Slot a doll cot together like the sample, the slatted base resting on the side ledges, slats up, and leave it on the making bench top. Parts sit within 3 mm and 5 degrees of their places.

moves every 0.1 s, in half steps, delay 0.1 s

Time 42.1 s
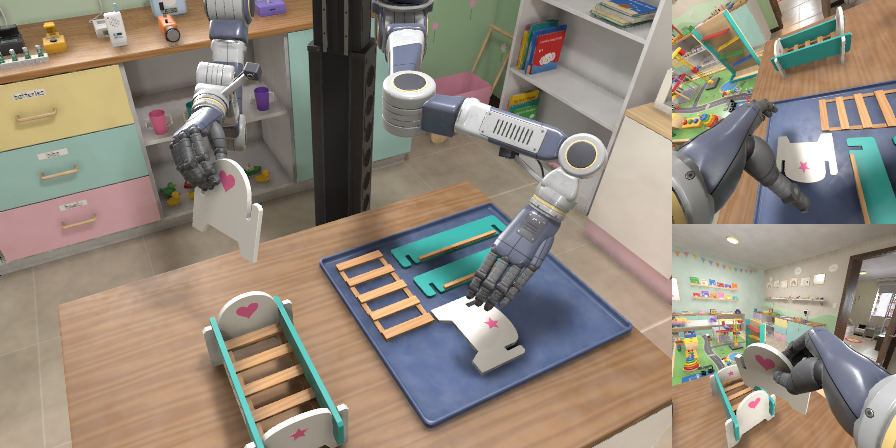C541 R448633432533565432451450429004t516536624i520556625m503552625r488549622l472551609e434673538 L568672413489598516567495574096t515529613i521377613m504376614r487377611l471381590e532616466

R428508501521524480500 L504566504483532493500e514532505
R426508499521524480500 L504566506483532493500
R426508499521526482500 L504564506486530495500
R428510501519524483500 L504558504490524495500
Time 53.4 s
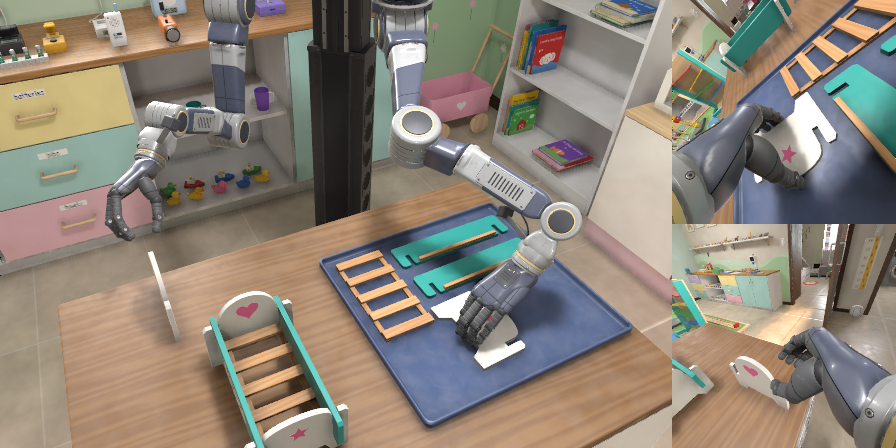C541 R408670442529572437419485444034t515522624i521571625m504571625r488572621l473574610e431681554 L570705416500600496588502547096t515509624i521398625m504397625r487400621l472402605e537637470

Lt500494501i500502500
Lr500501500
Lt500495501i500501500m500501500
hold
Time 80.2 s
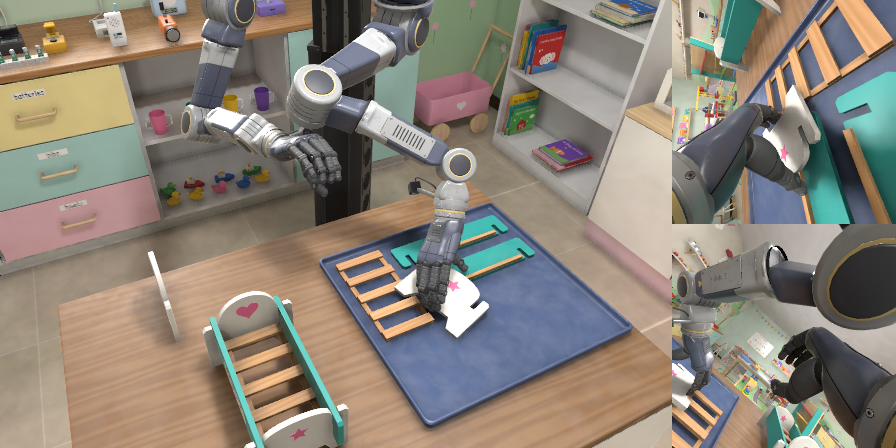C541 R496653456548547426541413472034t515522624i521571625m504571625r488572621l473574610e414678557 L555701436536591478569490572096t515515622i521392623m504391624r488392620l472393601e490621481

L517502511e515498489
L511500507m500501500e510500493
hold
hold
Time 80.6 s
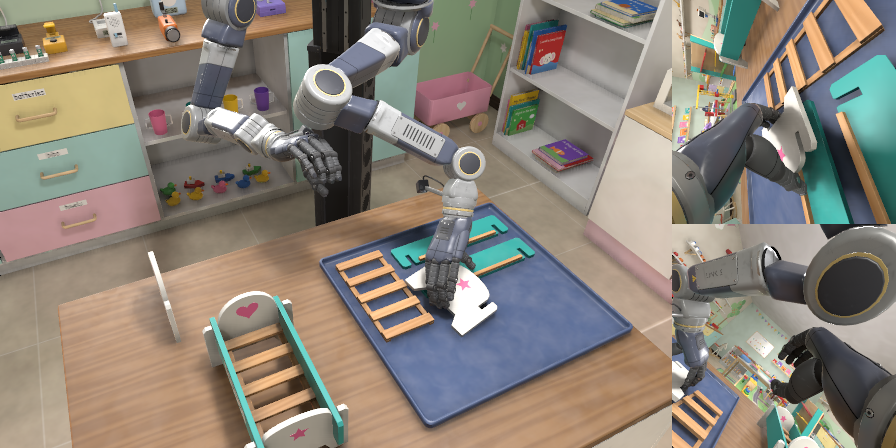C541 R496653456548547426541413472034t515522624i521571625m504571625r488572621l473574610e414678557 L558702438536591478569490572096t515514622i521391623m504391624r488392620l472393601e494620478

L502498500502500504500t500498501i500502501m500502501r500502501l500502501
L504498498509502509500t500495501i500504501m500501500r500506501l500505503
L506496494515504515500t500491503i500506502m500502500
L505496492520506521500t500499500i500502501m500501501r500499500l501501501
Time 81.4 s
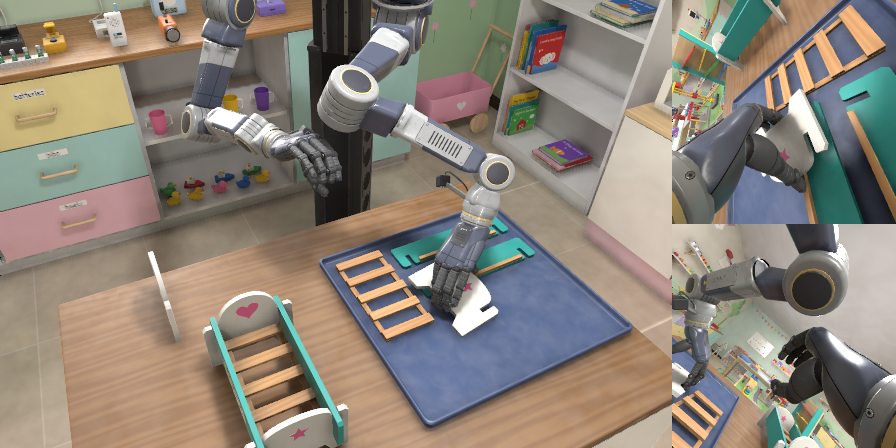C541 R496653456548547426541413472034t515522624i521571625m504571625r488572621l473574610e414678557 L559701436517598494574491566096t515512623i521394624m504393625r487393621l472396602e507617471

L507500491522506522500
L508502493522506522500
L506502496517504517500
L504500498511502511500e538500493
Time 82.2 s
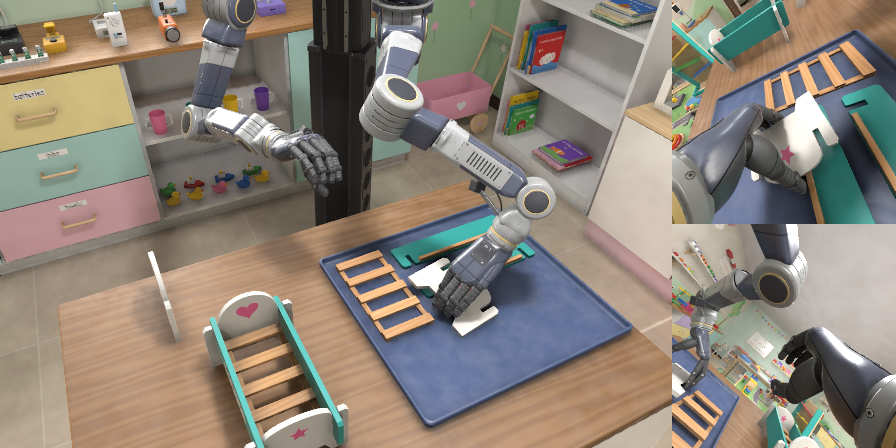C541 R496653456548547426541413472034t515522624i521571625m504571625r488572621l473574610e414678557 L561702434496599516580494560096t515512623i521394624m504393625r487393621l472396602e524619466

Lt500502499i500497499m500498499r500498499l500498498
L500498502498502504500
L502500502498504506500i500498499r500498499l500497498
L504502502499504508500m500499499l500498499
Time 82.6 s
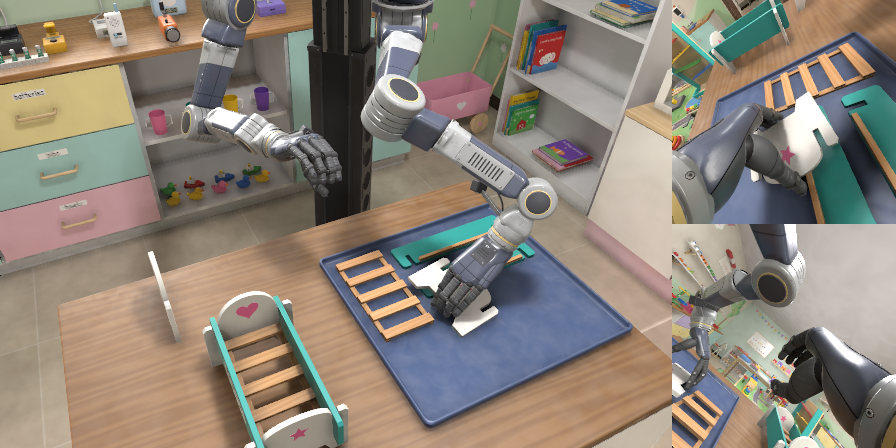C541 R496653456548547426541413472034t515522624i521571625m504571625r488572621l473574610e414678557 L561702434494599516580496559096t515515622i521392623m504392625r487391621l472396603e525619466

L502504502499504508500
L502504500499504508500l500498498
L502502500500502506500
hold
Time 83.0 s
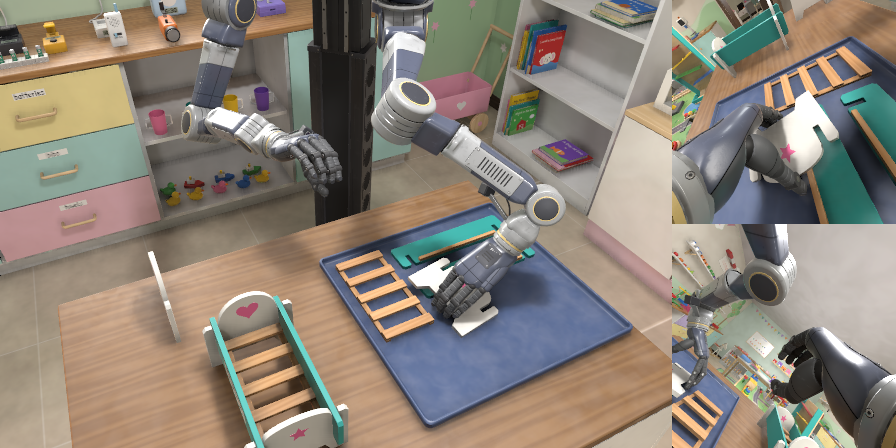C541 R496653456548547426541413472034t515522624i521571625m504571625r488572621l473574610e414678557 L561703434488598516582501557096t515514622i521392623m504391624r487391620l472395602e530621466

Ll499498499
hold
hold
Lt500495502i500505502m500505501r500505501l500505503
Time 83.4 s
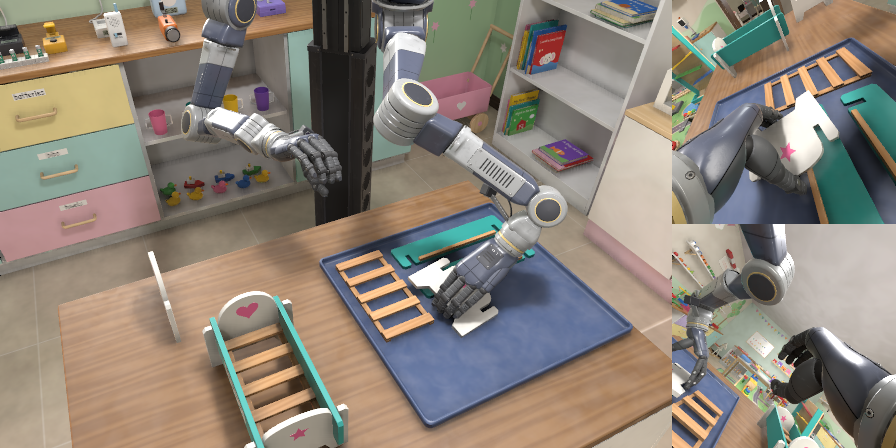C541 R496653456548547426541413472034t515522624i521571625m504571625r488572621l473574610e414678557 L561703434488598516582501557096t515514622i521392623m504391624r487391620l472394601e531621466

Ll500505503
hold
Lt500501500i500499500m500505501r500506501l500504502
Lm500506501r500506500l500504502
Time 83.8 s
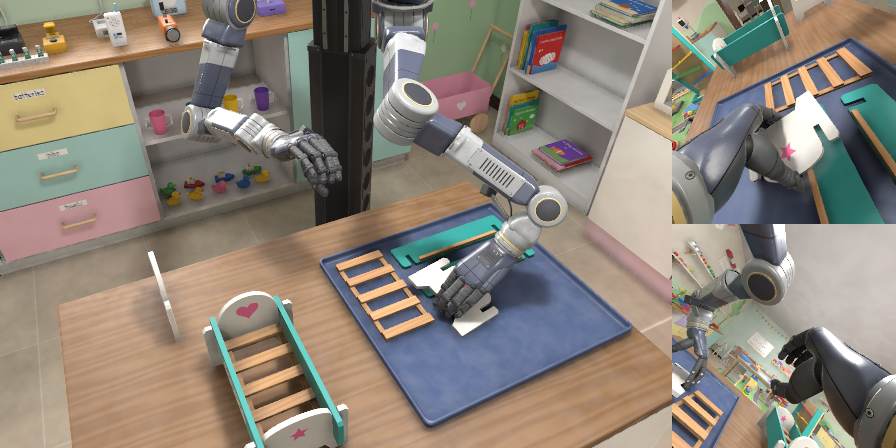C541 R496653456548547426541413472034t515522624i521571625m504571625r488572621l473574610e414678557 L561703434488598516582501557096t515511623i521395624m504396625r487396621l472399604e531621466

Lr500505500l500504502
Lt500494502i500502501m499500500r500501500l500499499
Lt500484504i500506502m500501500r500501500
Lt499475505i500510503m500503500r500503501
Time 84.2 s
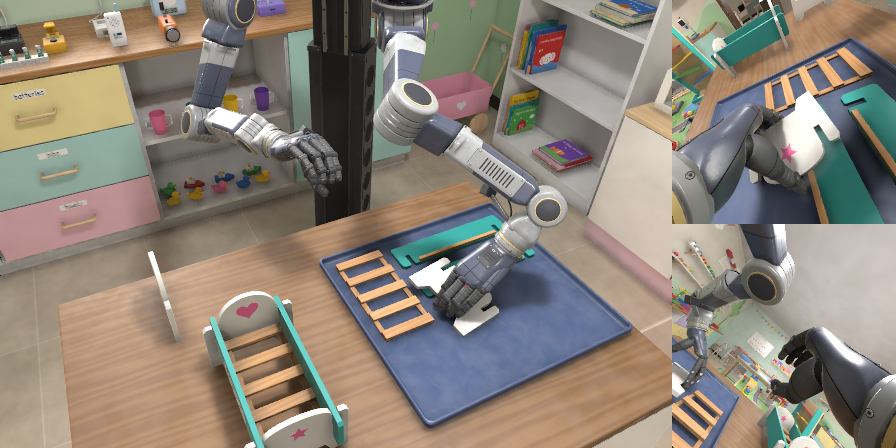C541 R496653456548547426541413472034t515522624i521571625m504571625r488572621l473574610e414678557 L561703434488598516582501557096t515513623i521395625m504399625r487399621l472404607e531621466

Lt500469504i500514503m501508500r500505501
Lt500470504i500515504m500509501r501506501
Lt500469503i499517504m500511500l499498499
Lm500512500
Lt499469503
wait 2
R495498508500502498500 L498498504t499475503i500514503m501509500r500505501
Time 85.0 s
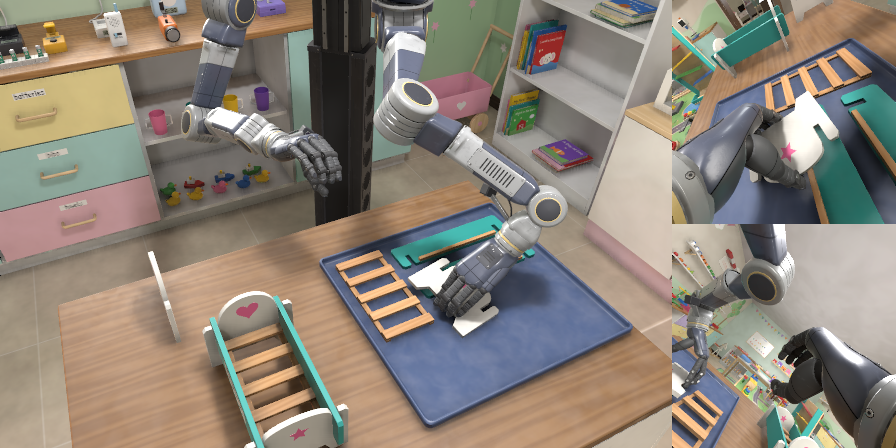C541 R496653456548547426541413472034t515522624i521571625m504571625r488572621l473574610e414678557 L561703434488598516582501557096t515508624i521396625m504399625r488399621l473406607e531621466

R489496513502504496500 L498494504t498479503i500512503m501508500
R483494519502506496500 L496484504t498481503i500510502m501507500r500504501
R480494526504506494500 L490474505500498500500t499482503i500508502m500505500
R474494530503508492500 L477464510504492500500t500483504i500506502r501503500
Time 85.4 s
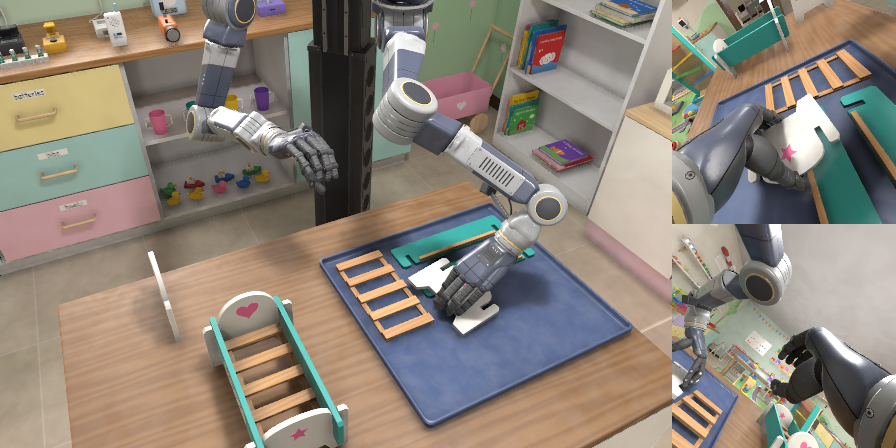C541 R494652458547546425539413470034t515522624i521571625m504571625r488572621l473574610e417681561 L561702434488598516582501557096t514510624i521398625m504400625r487400622l473406607e530620466

R470494532503510492500 L461456513506488498500t500485504i500502501
R468492534503510492500 L441452516508484497500t501486503i500501501r500502500l500498499e430456509
R468492534505510492500 L427450521512478497500t501496500r500501500
R472494530503508492500 L422450526514476497500t500510497i500496498m500503500r500503500l500504502
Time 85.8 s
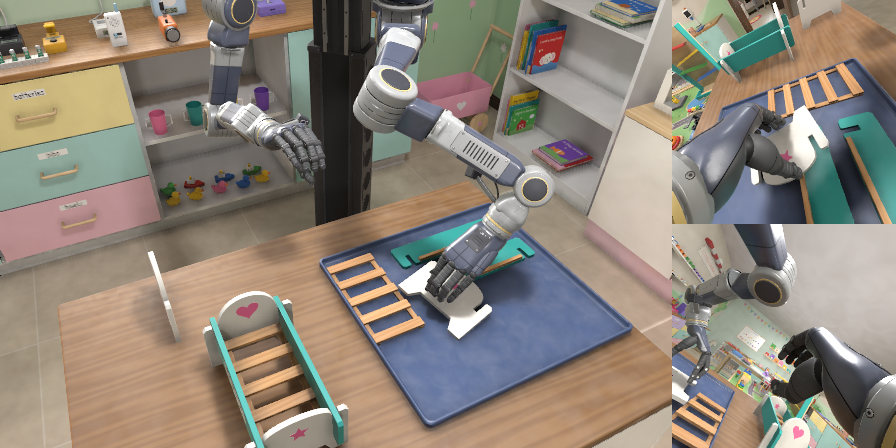C541 R488651464545546423531411465034t515522624i521571625m504571625r488572621l473574610e424684574 L553693436487597519577498564076t515495627i521403627m504405625r488402622l473406607e519613467

R478496526504506494500 L420452526514476495500t500509497i500496498m500505500r500505500l500506502e410454535
R483494521502506496500 L420452526514476495500t500506498i500496498m500505500r500505500e415450542
R487496517502504496500e562496532 L420452526514476497500t500499499m500505500r500505500l500505500
Re539496515 L420452526514474497500t500496500i500496498m500505500r500505500l500504500
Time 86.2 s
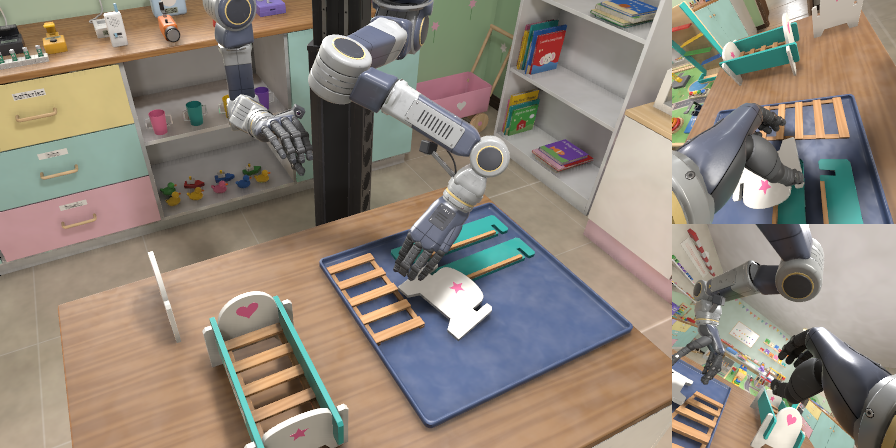C541 R483649469543545422524411462034t515522624i521571625m504571625r488572621l473574610e438685585 L536683442486596526564488576080t515502625i521405627m504409625r488407622l473412609e499602475

R496498504 L418452526514474497500t500495500m500505500r500505500l499504500
L418452524514476497500t500495500i500491498m500505500r500505500l499505500
L420452524514476497500t500495500m500505500r500505500
L420452526514476497500t500495500m500505500r500505500l500504500e442462584
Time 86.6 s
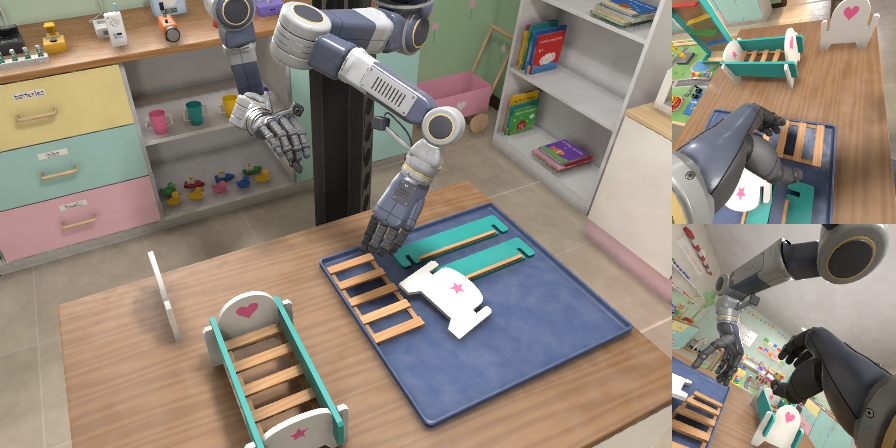C541 R482649470543545422523411461034t515522624i521571625m504571625r488572621l473574610e444685587 L518672447483593533548479585072t515497624i520404627m504415625r488413622l472418609e483593489

L424454526514476497500t500495500m500505500r500505500l500505500e446480584
L433460523512478497500t500495500m500505500r500505500e449514576
L445468518510482497500t500496500m500505500r500505500l500505500e456536561
L461476513508488499500t500496500m500505500r500505500l500505500e471534540
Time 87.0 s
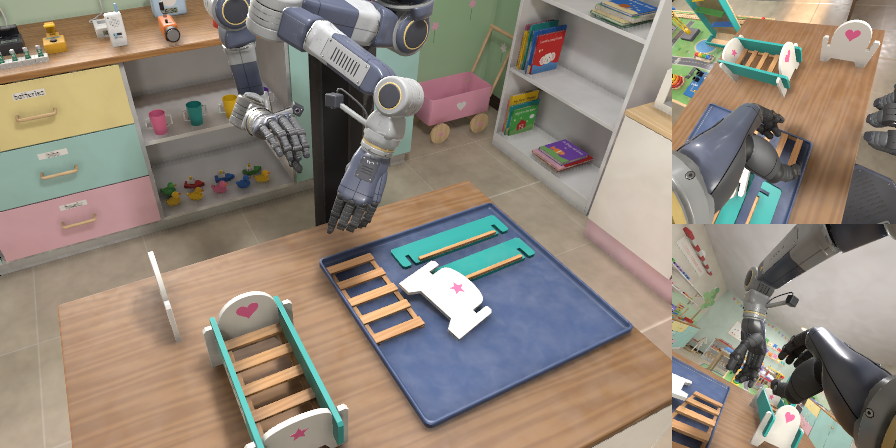C541 R482649470543545422523411461034t515522624i521571625m504571625r488572621l473574610e444685587 L501663453479590538531470590066t515491624i521398626m504421625r488419622l472424609e470590507

L476486508504494500500t500496500m500505500r500505500l500505500e486518523
L490494505502496500500t500496500m500505500r500505500l500505500e495508510
Lt500496500m500505500r500505500l500505500
L500498502t500496500m500505500r500505500l500505500
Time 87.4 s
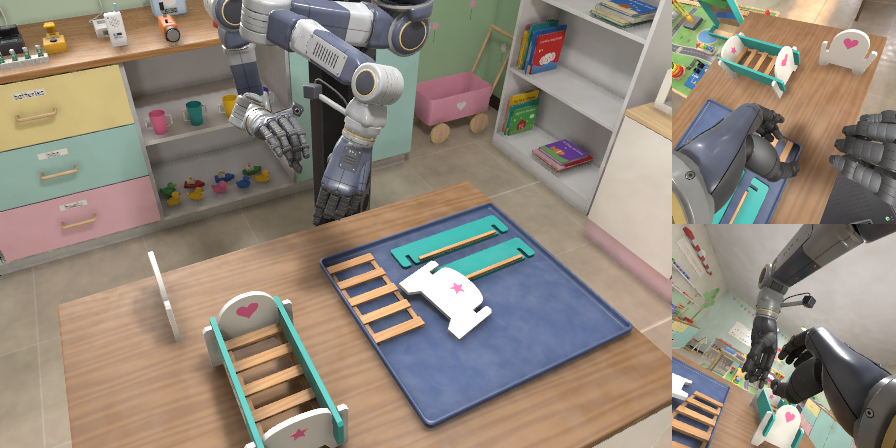C541 R482649470543545422523411461034t515522624i521571625m504571625r488572621l473574610e444685587 L495659455477589539525466591058t515486624i521398625m504428625r488425622l472430609e466595514

Lt500496500m500505500r500505500l501506500
Lt500496500m500505500r500505500l501506500
Lt500496500m500505500r500505500l500506500
Lt500496500m500505500r500505500l500505500
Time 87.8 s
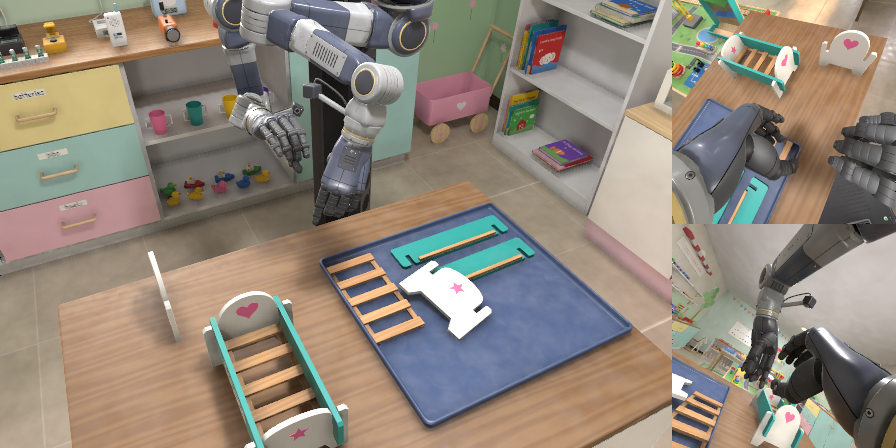C541 R482649470543545422523411461034t515522624i521571625m504571625r488572621l473574610e444685587 L495659455477589540524466591050t515481624i521398625m504434625r488432622l473437609e466595514

Lt500496500m500505500r500505500l500505500
Lt500496500m500505500r500505500l500506500
Lt500495500m500505500r500505500l500506500
Lt500495500m500505500r500505500
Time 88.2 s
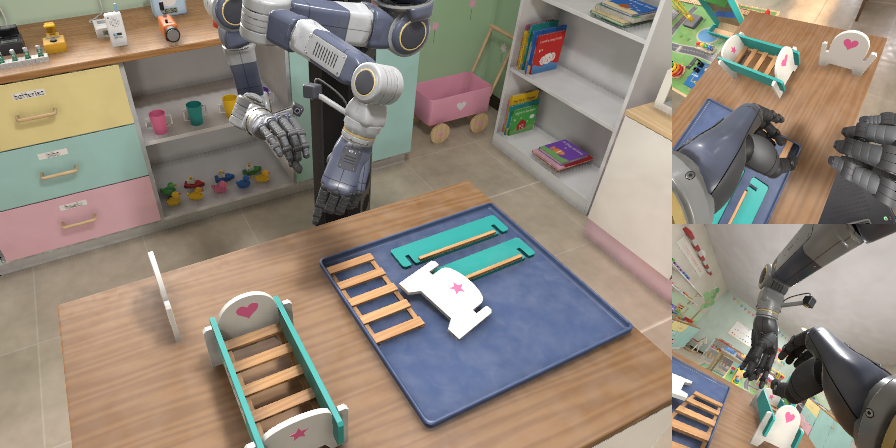C541 R482649470543545422523411461034t515522624i521571625m504571625r488572621l473574610e444685587 L495659455477589540524466591043t515477624i521398625m504440625r488438622l472443609e466595514

Lt500495500m500505500r500505500
Lt500495500m500505500r500505500
Lt500495500m500505500r500505500
Lt500496500r500505500
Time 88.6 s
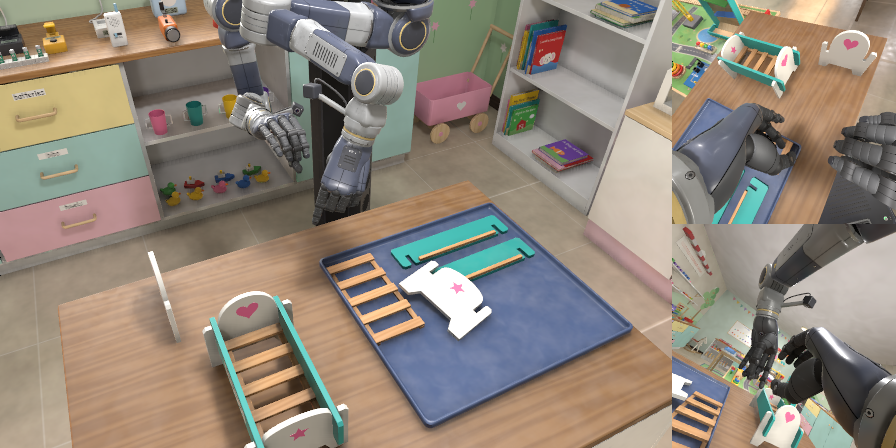C541 R482649470543545422523411461034t515522624i521571625m504571625r488572621l473574610e444685587 L495659455477589540524466591034t515471625i521398625m504446625r488444622l472447609e466595514

Lt500495500
Lt500495500
Lt500495500
Lt500495500
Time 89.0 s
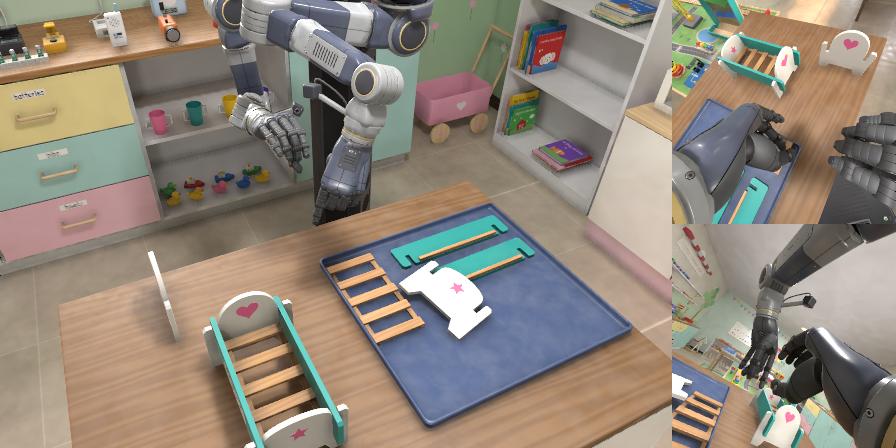C541 R482649470543545422523411461034t515522624i521571625m504571625r488572621l473574610e444685587 L495659455477589540524466591026t515465625i521398625m504450625r488449622l472447609e466595514

Lt500495500
Lt500495500
Lt500498499i501500500r499490501l499491501
Lt500494498i500503501m500502499r500481500l500480500
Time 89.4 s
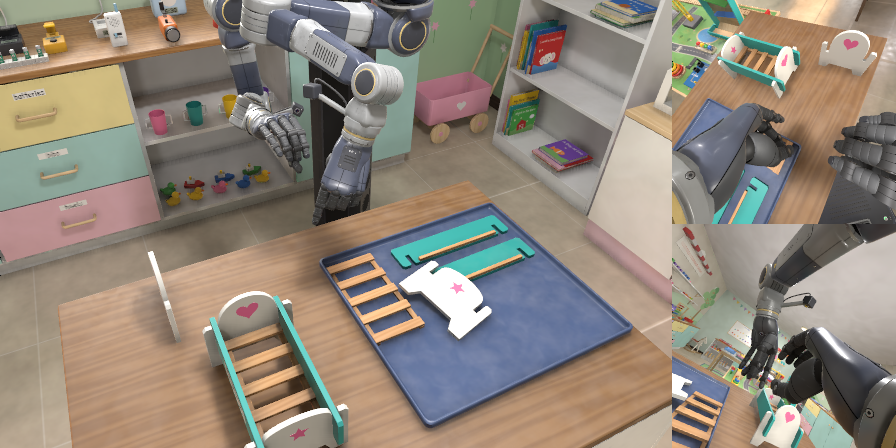C541 R482649470543545422523411461034t515522624i521571625m504571625r488572621l473574610e444685587 L495659455477589540524466591021t515460625i521398625m504450625r488449622l472447609e466595514

Lt499498500i500502500m499500500r499496500l499492500
Lr500507499l501508499
Li500500499r500507499l501508499
Lr501507499l501508499
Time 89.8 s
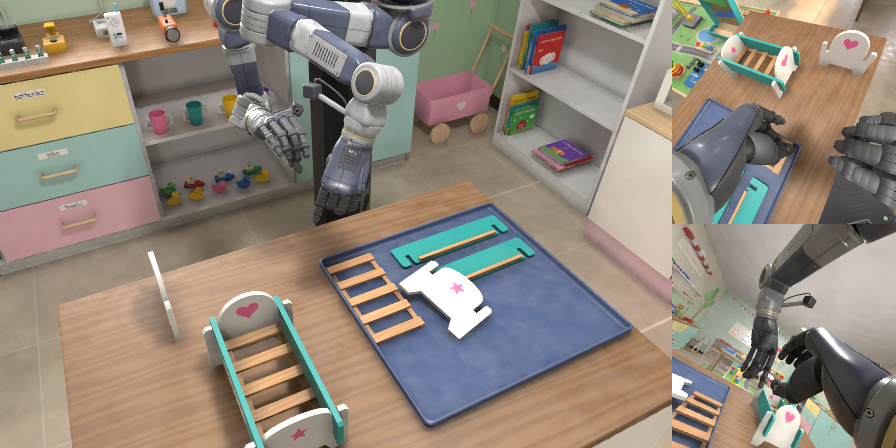C541 R482649470543545422523411461034t515522624i521571625m504571625r488572621l473574610e444685587 L495659455477589540524466591016t515457625i521403627m504449626r487441622l471438610e466595514

Lm501500500r500505500l501504500
hold
Lt500499499i500492498m501501499r500487501l499490501
Lt501494498i500495499m500502499r500480500l500480500
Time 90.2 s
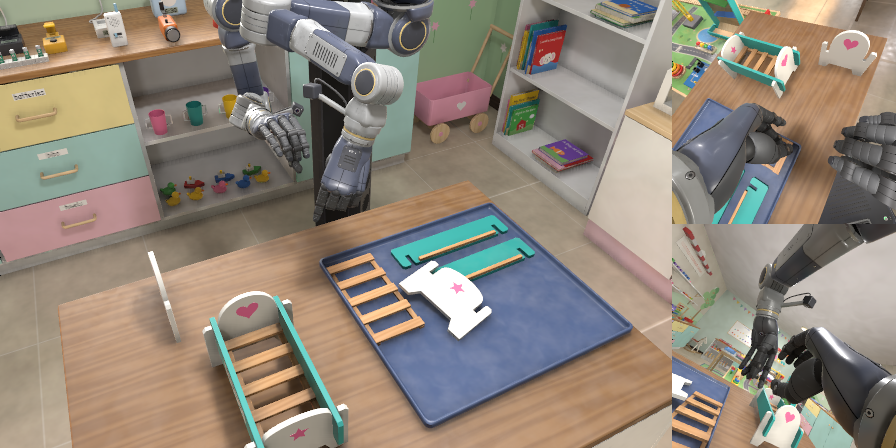C541 R482649470543545422523411461034t515522624i521571625m504571625r488572621l473574610e444685587 L495659455477589540524466591015t515457625i521405627m504449626r487448622l472446610e466595514

Lt501490496i500498500m500504498
Lt501490496l501490499
hold
Lt498507502i501496498m500499500r500501500l500500499
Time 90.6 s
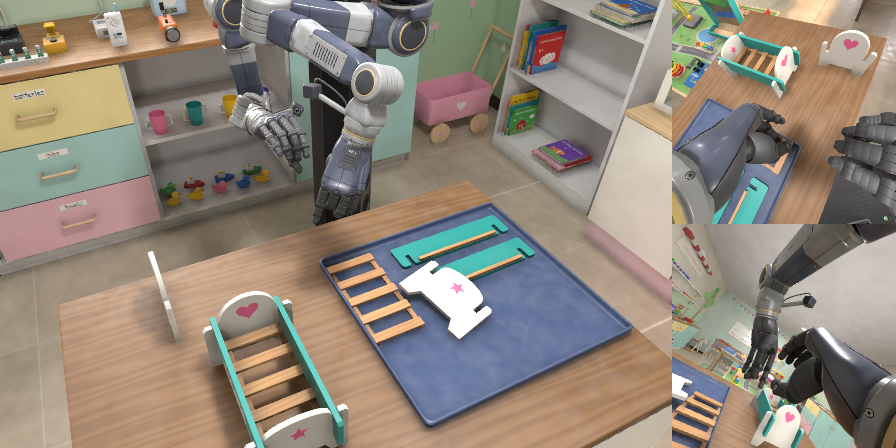C541 R482649470543545422523411461034t515522624i521571625m504571625r488572621l473574610e444685587 L495659455477589540524466591009t517450622i521402627m504450625r487429622l472427610e466595514

Lt498508503i501501499r500505500l500505500
Li500502499
Li500505500r500505500l500505500
Li500505500r500505500l500505500
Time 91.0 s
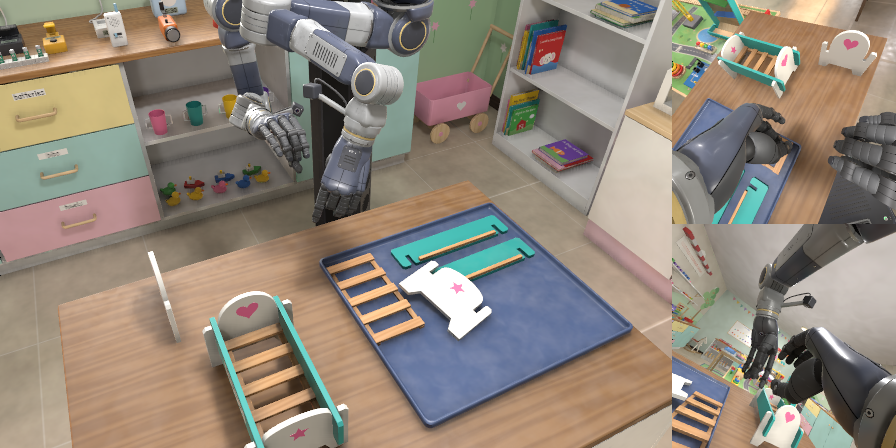C541 R482649470543545422523411461034t515522624i521571625m504571625r488572621l473574610e444685587 L495659455477589540524466591012t516454623i521403625m504450625r487433622l472430609e466595514

Li500505500r500505500l500505500
Lt499504501i500505500r500506500l500505500
Li500505500r500506500l500505500
Li500505500r500506500l500505500
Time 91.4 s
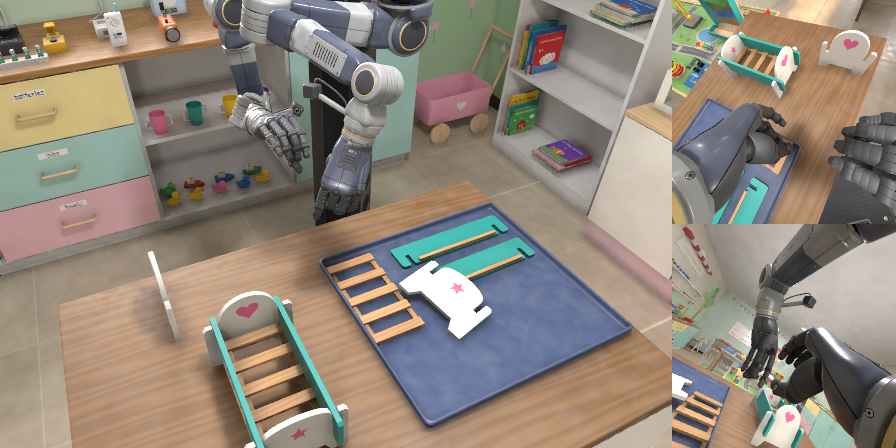C541 R482649470543545422523411461034t515522624i521571625m504571625r488572621l473574610e444685587 L495659455477589540524466591011t516456624i521409625m504450625r487439622l472436609e466595514

Li500505500r500506500l500505500
Li500505500r500506500l500505500
Li500505500r500505500l500505500
Li500505500l501505500
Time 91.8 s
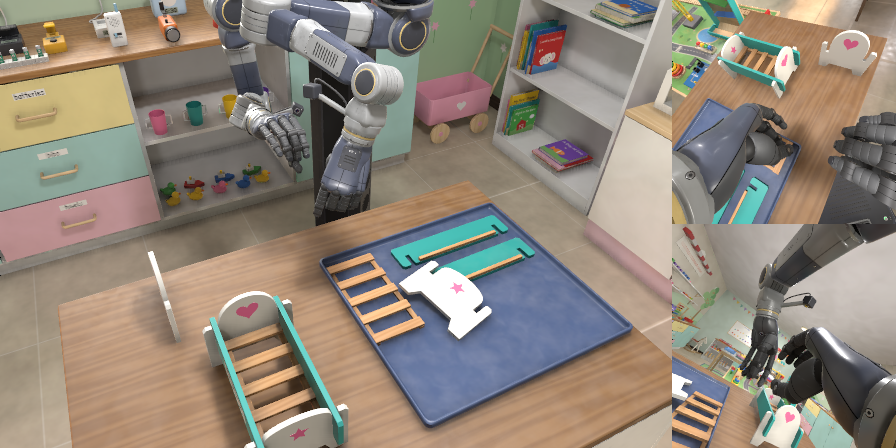C541 R482649470543545422523411461034t515522624i521571625m504571625r488572621l473574610e444685587 L495659455477589540524466591011t515459625i521415625m504449625r487446622l472443609e466595514

Li500505500
Li500505500
Li500505500
Li500505500
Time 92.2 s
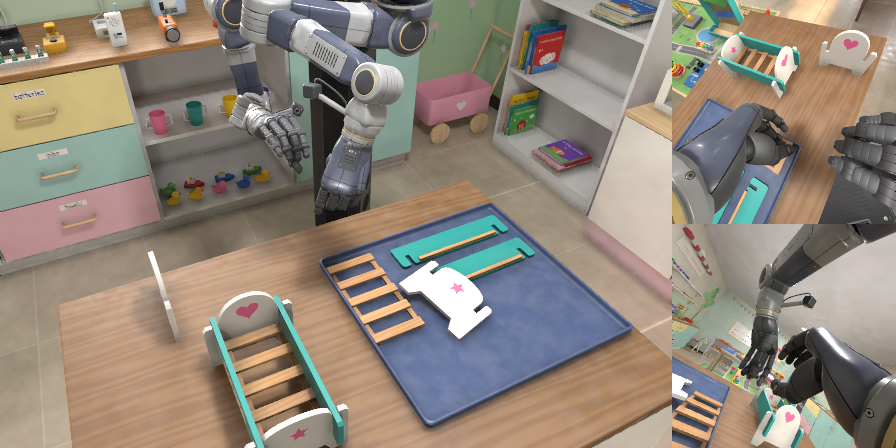C541 R482649470543545422523411461034t515522624i521571625m504571625r488572621l473574610e444685587 L495659455477589540524466591008t515459625i521421625m504449625r487449622l473447609e466595514

Li500505500
Li500505500
Li500505500
L504500502500502500500t500510500i500510500m500489500r501490500l499489500
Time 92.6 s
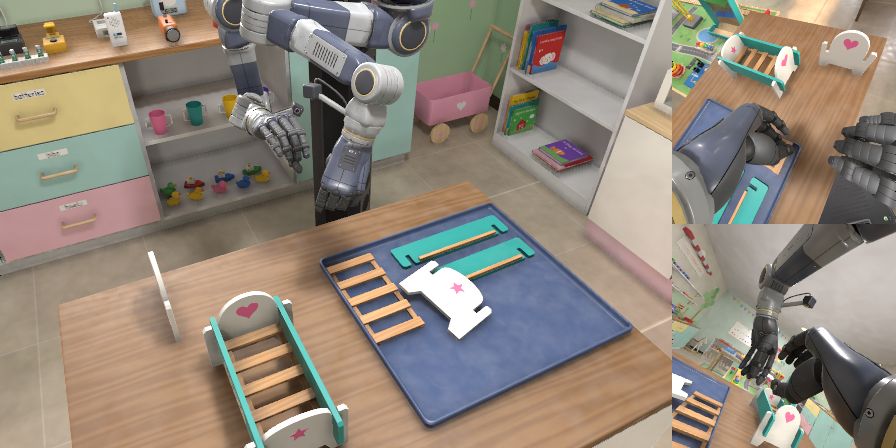C541 R482649470543545422523411461034t515522624i521571625m504571625r488572621l473574610e444685587 L495659455477589540524466591005t515459625i521428625m504449625r487449622l473447609e466595514

L512504499498504500500t500518500i500501500m500481501r499477501l499484500
L522512494496506500500t500523500i500489500m500473501r500475501l500475500
L539522487492510503500t500527499i500479500m500474500r500477500l500475500
L557530480490516503500t500528500i500474500m500474500r501477499l498474498
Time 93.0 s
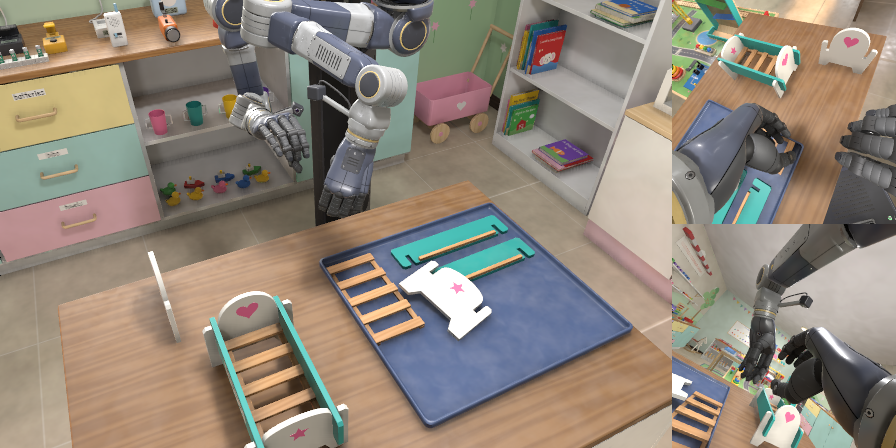C541 R482649470543545422523411461034t515522624i521571625m504571625r488572621l473574610e444685587 L497660454478589539527467590029t515474625i521430626m504431626r487429623l472431610e467596511

L574540475488522501500t500525500i500477500m500473499r501478500l500479495e542522421
L586546472486524501500t500518499i500481498m500479499r500478499l502487495
L590548469484526503500t500512498m500488499r500486499l502492496
L590548471482526503500r500492499
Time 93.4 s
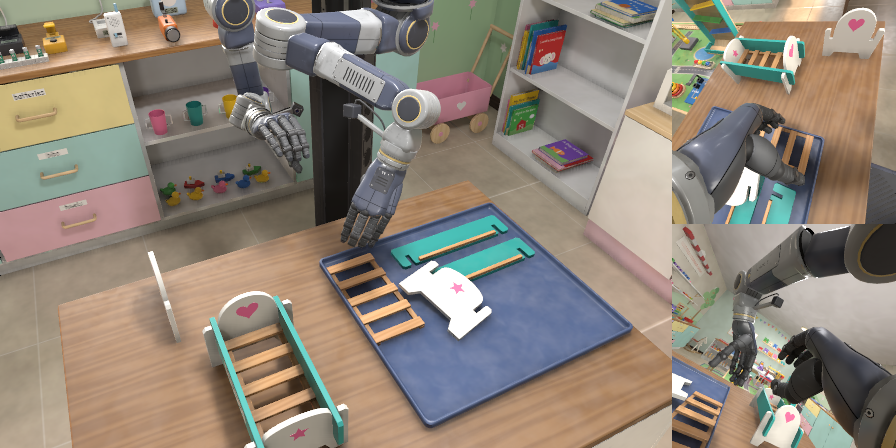C541 R482649470543545422523411461034t515522624i521571625m504571625r488572621l473574610e444685587 L513669448482592534541475588092t515506625i521399626m504398625r488401623l472404607e475601495

L590548471482526503500l499493497e579538424
L590550469484526501500i500499500e587536430
L592550469484526501500e590542441
L590548471482524501500e597542449
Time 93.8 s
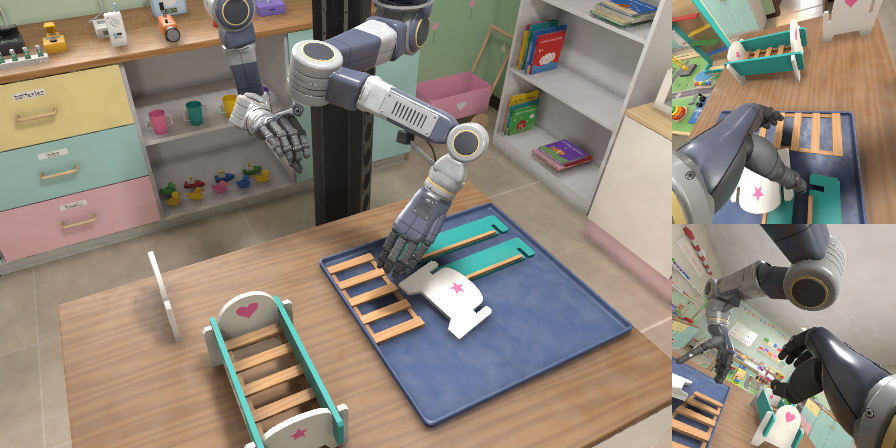C541 R482649470543545422523411461034t515522624i521571625m504571625r488572621l473574610e444685587 L532680440486596526559487580096t515512623i521394624m504394625r488393622l472397603e493609478

L584548474484524503500
L576548476486522501500
L561542482488518501500
L541534487490512501500
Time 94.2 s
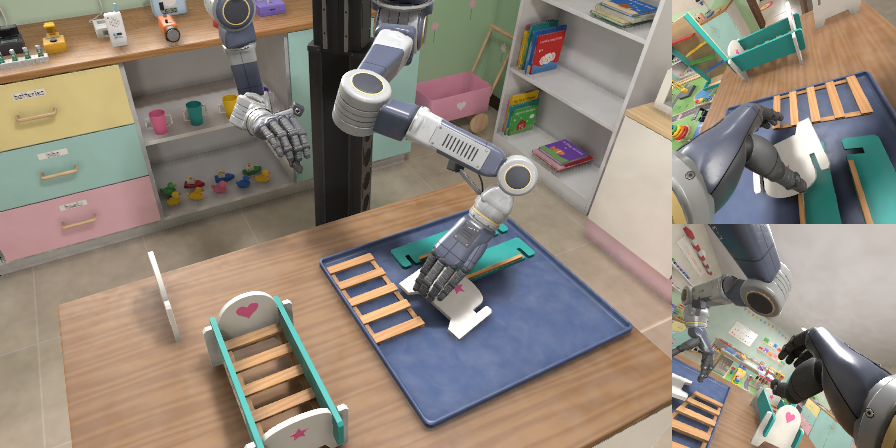C541 R482649470543545422523411461034t515522624i521571625m504571625r488572621l473574610e444685587 L551691433488598518573496569096t515512623i521394624m504394625r488393622l472397603e513619469

L522524494494506500500
L508514497
hold
hold
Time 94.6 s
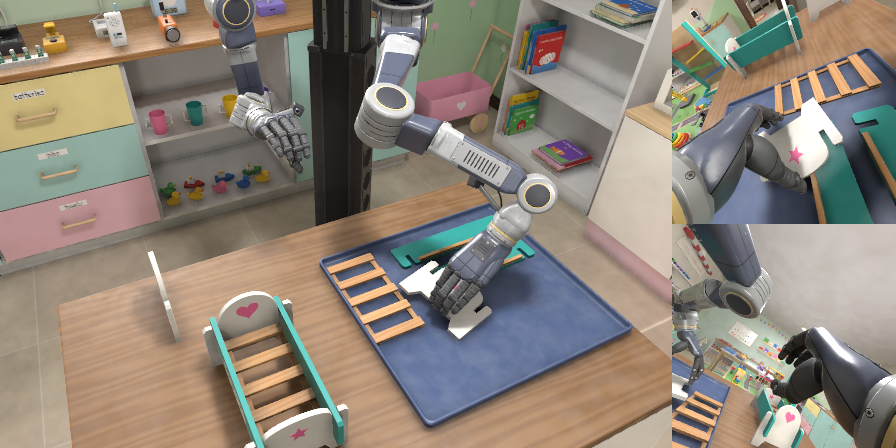C541 R482649470543545422523411461034t515522624i521571625m504571625r488572621l473574610e444685587 L557698431488598514577500564096t515512623i521394624m504394625r488393622l472397603e522624468

L500498502
L500502502
L500508504
L500514504e506502500
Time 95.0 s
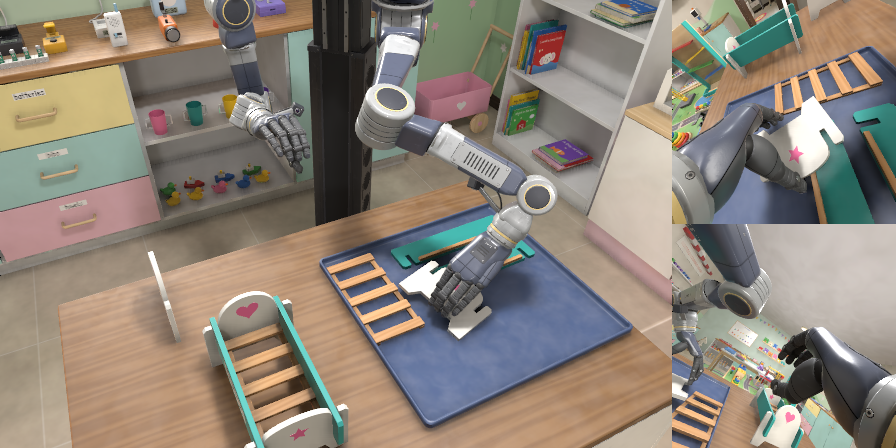C541 R482649470543545422523411461034t515522624i521571625m504571625r488572621l473574610e444685587 L558698431489598514576500565096t515512623i521394624m504394625r488393622l472397603e522624468

L500520504
L500516504
L500510504
L498504502
